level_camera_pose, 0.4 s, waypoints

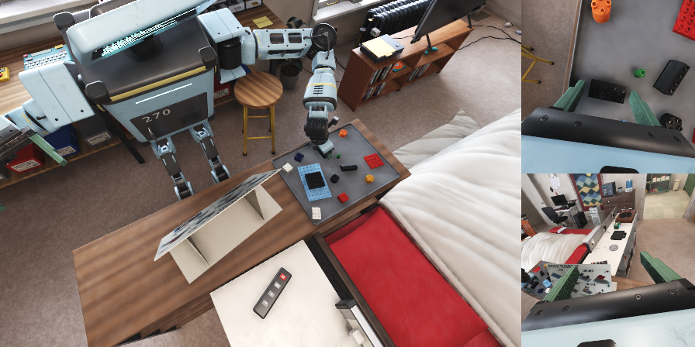R -429 406 207, 75 34 -56, -59 -2 -81, 110. L 281 864 601, 36 91 19, 45 1 -89, 79. Base. Camera 896, 1 87 48, 100 -1 0
R393601302575534444441498419110 L570716400536591519545501411079 B500500500

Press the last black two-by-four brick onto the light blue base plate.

R393602302 L571717401536591519545501411079
